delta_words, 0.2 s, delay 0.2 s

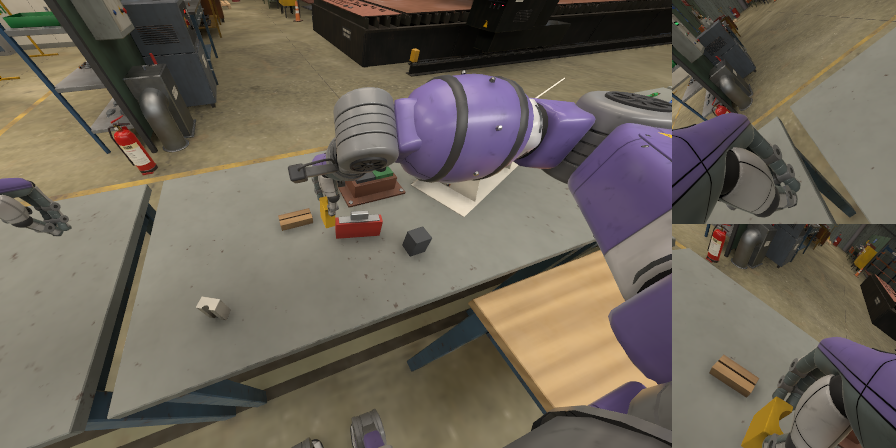R -17 321 330, 0 100 0, -33 0 94, 32, tips 15 22 124, 24 69 125, 7 69 125, -10 43 55. L -518 321 259, 0 100 0, 29 0 -96, 0, tips 15 -44 124, 24 -53 126, 6 -51 125, -10 -41 60. Base. Head -19 50. Camera 490, 0 77 64, 100 0 0

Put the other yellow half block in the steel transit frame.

R right 45 away 57 cw 27 close 15t504535488i497481494m499483494r500500501 L right 0t500497499i500502499m500502499r500500500 E501499
